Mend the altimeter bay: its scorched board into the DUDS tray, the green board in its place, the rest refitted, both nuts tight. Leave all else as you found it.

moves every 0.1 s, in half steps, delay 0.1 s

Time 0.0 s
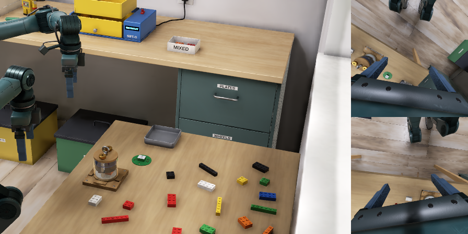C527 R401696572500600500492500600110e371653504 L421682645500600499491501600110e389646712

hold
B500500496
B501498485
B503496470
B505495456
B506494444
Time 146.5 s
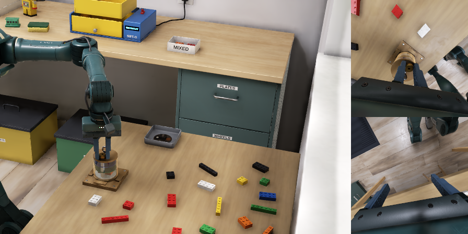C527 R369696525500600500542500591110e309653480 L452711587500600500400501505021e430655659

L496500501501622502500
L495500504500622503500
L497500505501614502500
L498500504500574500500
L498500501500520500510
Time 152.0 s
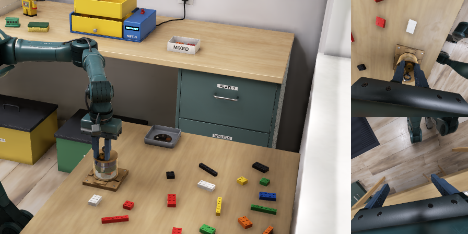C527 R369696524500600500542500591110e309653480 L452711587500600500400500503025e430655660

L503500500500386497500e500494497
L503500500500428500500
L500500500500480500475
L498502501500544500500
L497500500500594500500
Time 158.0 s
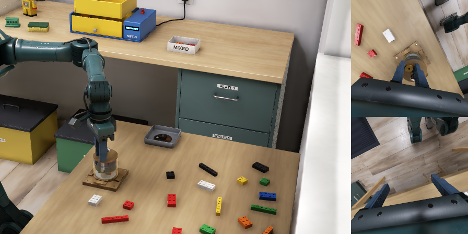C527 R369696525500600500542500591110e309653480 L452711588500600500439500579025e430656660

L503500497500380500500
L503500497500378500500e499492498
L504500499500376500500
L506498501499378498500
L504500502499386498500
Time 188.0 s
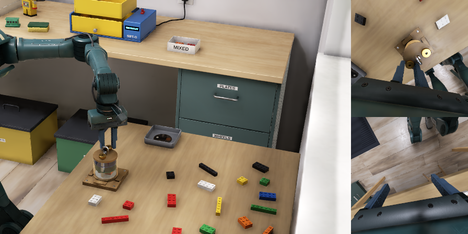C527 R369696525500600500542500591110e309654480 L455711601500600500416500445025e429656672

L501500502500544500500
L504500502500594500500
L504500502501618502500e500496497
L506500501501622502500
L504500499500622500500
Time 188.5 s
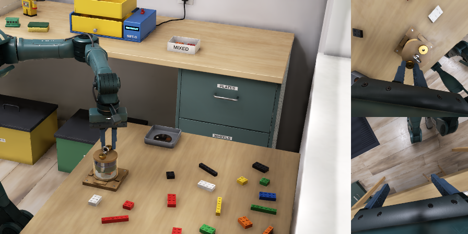C527 R369696524500600500542500591110e309653480 L456711601500600500401500516021e429655672

L504500499500622500500
L503500497500622500500
L503500497501614502500
L502500499501574502500
L500500500500522500510
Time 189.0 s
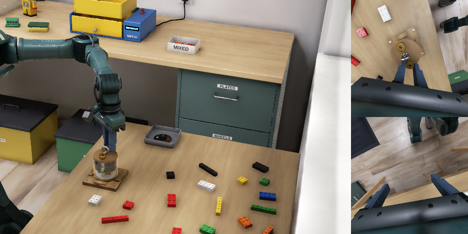C527 R369696525500600500542500591110e309654480 L457711601500600500454500589021e429656671

L498500501500456500505
L497500503500406500500e500490500
L497500503500382500500
L497500503500378500500
L496500501500378500500
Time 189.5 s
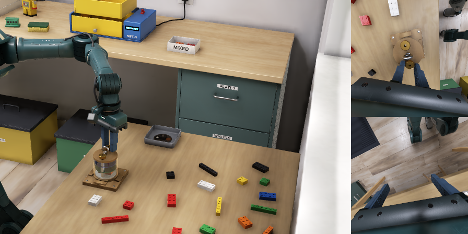C527 R369696524500600500542500591110e309654480 L456711601500600500411500546026e429655672

L496500501500378500500
L494500499500378500500
L496500498500386500500
L497500500500426500500
L500500500502480499475
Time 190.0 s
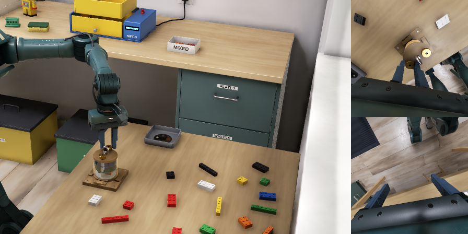C527 R369696525500600500542500591110e309654480 L455711601499600500416499446026e429655672

L501500502500544500500
L503500500500594500500
L504500499500618500500
L504500499500622500500e500494497
L504500499501622502500
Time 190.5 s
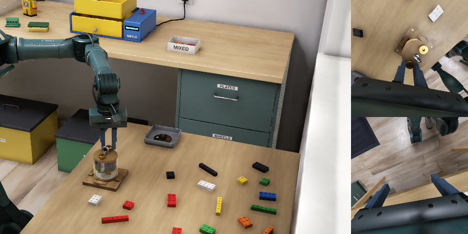C527 R369696525500600500542500591110e309654480 L456711601500600500400500505021e429655672

L503500497501622502500
L503500497501624502500
L503500497500616503500
L502500499501572502500
L500500500500528500500
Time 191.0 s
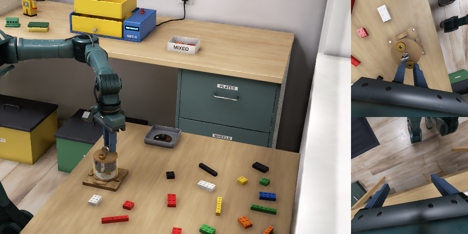C527 R369696525500600500542500591110e309654480 L457711600500600500455500589021e429656671

hold
hold
L497500503501450502510
L495500504500400500504
L495500504500378500500
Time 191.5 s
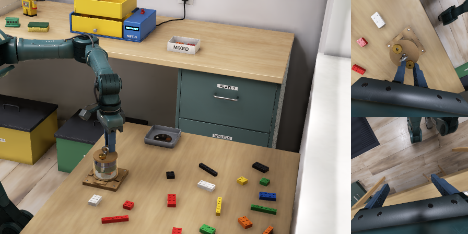C527 R369696525500600500542500591110e309654480 L457711601500600500439500579027e429656671

L497500503500378500500
L496500501500378500500e500492500
L496500501500378500500
L496500498499378498500
L496500498499386498500
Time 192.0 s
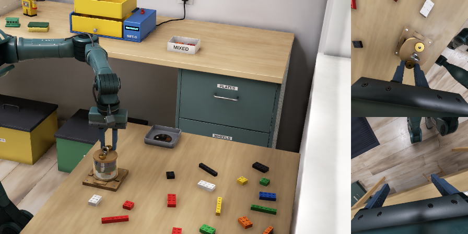C527 R369696525500600500542500591110e309653480 L456711601500600500402500481025e429655672

L497500500500428500500
L500500500500480500475
L502500499500544500500
L503500500500594500500
L503500500501618502500
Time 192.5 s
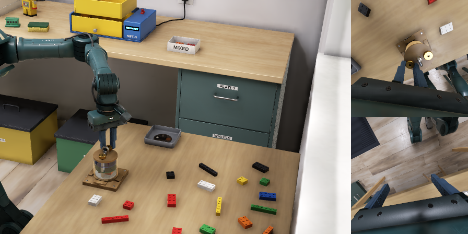C527 R369696525500600500542500591110e309653480 L455711601500600500408500462021e429656672

L504500499501622502500
L504500499500624500500
L503500497500622500500e500496497
L503500497501622502500
L502500496501614502500
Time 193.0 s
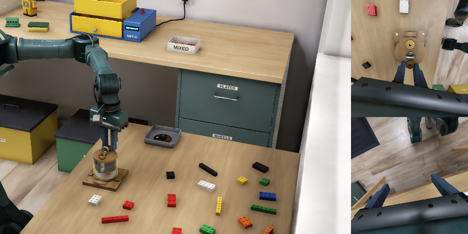C527 R369696525500600500542500591110e309653480 L457711601501600500424501565021e429656671

L500500497501574502500
L500500500500520500510
L497500503500456500504
L498500504500406500500
L498500504500382500500
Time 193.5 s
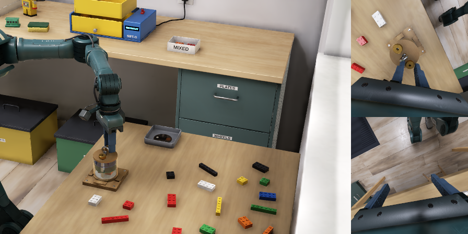C527 R369696525500600500542500591110e309653480 L456711601500600500439500579025e429656671

L497500503500378500500e500494500
L494500502500378500500
L494500499499378498500
L496500498499378498500
L496500498500386500500
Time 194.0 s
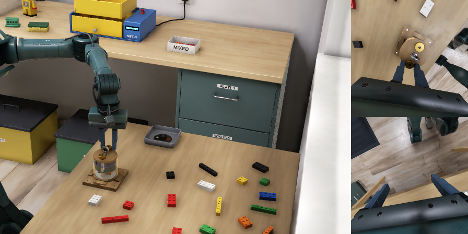C527 R369696525500600500542500591110e309654480 L456711601500600500402500481025e429656672

L497500500500426500500
L500500500500480500475
L501500502500544500500
L503500500500594500500
L503500500500618500500e500496500
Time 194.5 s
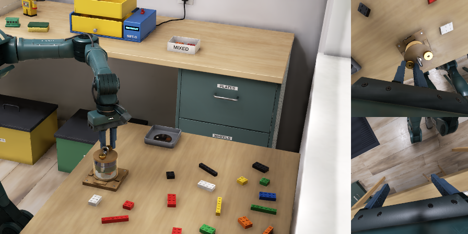C527 R369696525500600500542500591110e309654480 L455711601500600500408500461021e429656672

L504500499501622502500
L504500499501622502500
L503500497500624503500
L503500497500624503500
L502500496501614502500
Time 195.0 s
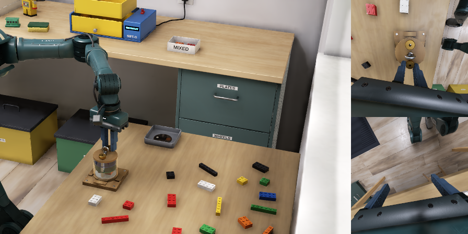C527 R369696525500600500542500591110e309653480 L457711601500600500432500574021e429656671

L500500497500572500500
L500500500500520500510
L498500501500456500505
L498500504500406500500
L498500504500382500500e498492507
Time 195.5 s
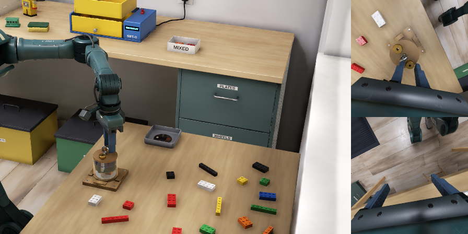C527 R369696525500600500542500591110e309653480 L457711601500600500439500579026e429657671

L497500503500378500500
L496500501500378500500
L494500499499378498500
L496500501499378498500
L496500498500386500500
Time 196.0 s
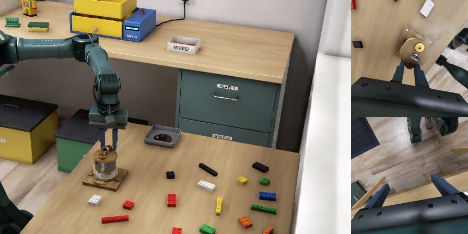C527 R369696525500600500542500591110e309654480 L456711601500600500402500481026e429656672

L497500500500426500500
L499500498500480500475
L501500502500544500500
L503500500500594500500
L504500502500618500500e500494500
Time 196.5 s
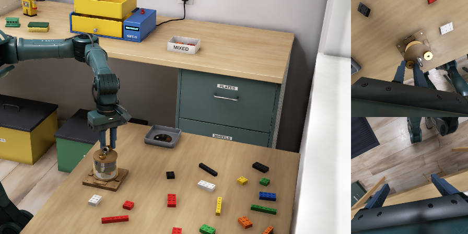C527 R369696525500600500542500591110e309654480 L455711601500600500408500461021e429656672

L504500499501622502500
L504500499501624502500
L503500497500624500500
L503500497500622500500
L502500496501614502500
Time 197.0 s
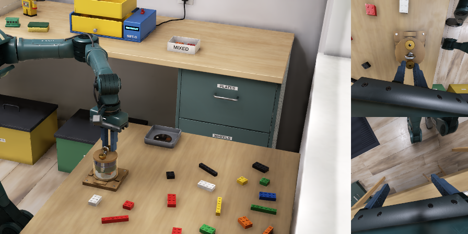C527 R369696525500600500542500591110e309654480 L457711601501600500425501566021e429656671

L500500497501572502500
L500500500500520500510
L498502501500456500504
L498502504500406500500
L497500503500382500500e500494500
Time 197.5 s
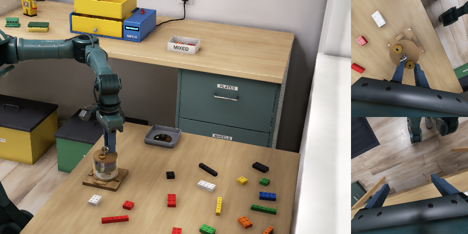C527 R369696525500600500542500591110e309654480 L457711601500600500439500579025e429656671

L495500504500378500500
L496500501499378498500
L496500501499378498500
L496498498499378498500
L496498498500386500500
